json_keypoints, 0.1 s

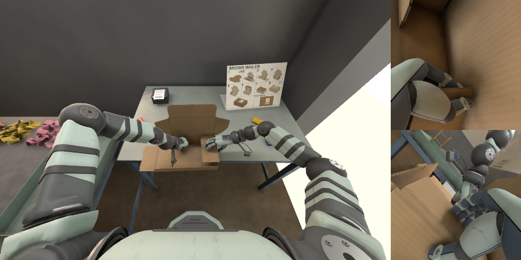R 467 -94 864, -3 44 -90, -4 90 44, 57, tips 13 5 105, 18 73 105, 3 74 105, -10 71 102. L 509 83 798, 16 23 -96, -55 83 11, 0, tips 14 -31 104, 17 -42 104, 4 -38 104, -10 -35 100. Base. Head 0 52. Camera 130 -1 1464, 61 0 -79, 0 -100 0
{"right": {"points": [470.6, -146.0, 971.5, 469.0, -127.9, 846.9, 465.8, -59.1, 880.5], "thumb": [12.8, 4.5, 105.1], "index": [17.6, 73.1, 105.1], "middle": [3.0, 74.3, 104.9], "ring": [-10.3, 70.5, 102.1]}, "left": {"points": [490.4, 55.7, 912.7, 503.9, 91.8, 798.6, 515.0, 75.2, 796.4], "thumb": [14.0, -30.7, 103.6], "index": [16.6, -41.6, 104.2], "middle": [3.5, -38.0, 103.8], "ring": [-9.9, -34.7, 100.3]}, "base": [0.0, 0.0, 0.000], "head": [0.001, 0.908]}

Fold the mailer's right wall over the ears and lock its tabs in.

{"right": {"points": [469.9, -131.5, 971.4, 469.3, -126.5, 845.9, 465.9, -56.5, 870.8], "thumb": [12.7, 6.6, 105.2], "index": [17.6, 72.7, 105.1], "middle": [3.0, 74.0, 104.9], "ring": [-10.3, 70.7, 102.1]}, "left": {"points": [490.3, 55.9, 911.2, 503.8, 91.7, 797.1, 514.9, 75.2, 794.9], "thumb": [16.7, -57.9, 89.8], "index": [16.1, -26.6, 96.0], "middle": [4.5, -29.9, 98.3], "ring": [-9.4, -33.3, 99.4]}, "base": [0.1, -0.1, 0.000]}
